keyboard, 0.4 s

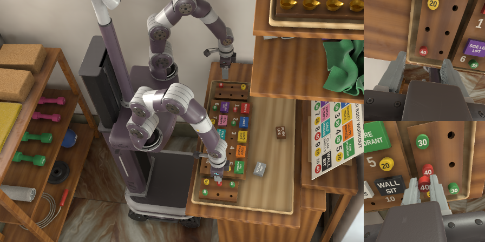R -8 1579 836, -1 100 0, -16 0 -99, 20. L 57 1525 1368, -1 100 -1, -17 -1 -99, 60. Base. Camera 2443, -8 81 58, 99 10 0

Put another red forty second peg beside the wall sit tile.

R> a41 f6 w58 x20
